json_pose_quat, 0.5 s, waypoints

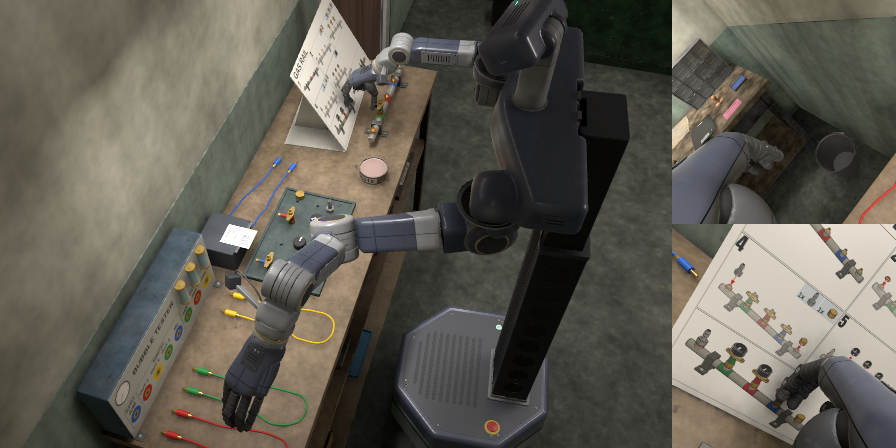R 460 -469 77, 0 1 -100, 99 -11 0, 56, tips 21 11 125, 24 81 125, 7 81 125, -10 40 66, -22 39 60. L 451 611 340, 0 -1 -100, -41 -91 1, 96, tips 15 12 123, 21 -106 124, 4 -106 125, -13 -107 122, -28 -104 102. Base. Camera 166 1071 1428, 16 -61 -78, -98 -21 -3
{"right": {"position": [0.460, -0.469, 0.077], "rotation": [0.004, -0.745, -0.667, -0.004], "gripper": 0.056, "thumb": [0.021, 0.011, 0.125], "index": [0.024, 0.081, 0.125], "middle": [0.007, 0.081, 0.125], "ring": [-0.010, 0.040, 0.066], "little": [-0.022, 0.039, 0.060]}, "left": {"position": [0.451, 0.611, 0.340], "rotation": [0.004, 0.978, -0.209, 0.000], "gripper": 0.096, "thumb": [0.015, 0.012, 0.123], "index": [0.021, -0.106, 0.124], "middle": [0.004, -0.106, 0.125], "ring": [-0.013, -0.107, 0.122], "little": [-0.028, -0.104, 0.102]}, "base": [0.000, 0.000, 0.000]}

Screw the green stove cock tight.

{"right": {"position": [0.464, -0.458, 0.085], "rotation": [0.001, -0.743, -0.669, -0.003], "gripper": 0.045, "thumb": [0.001, 0.022, 0.121], "index": [0.024, 0.082, 0.125], "middle": [0.007, 0.082, 0.125], "little": [-0.021, 0.039, 0.059]}, "left": {"position": [0.451, 0.610, 0.341], "rotation": [0.003, 0.978, -0.209, 0.000]}}
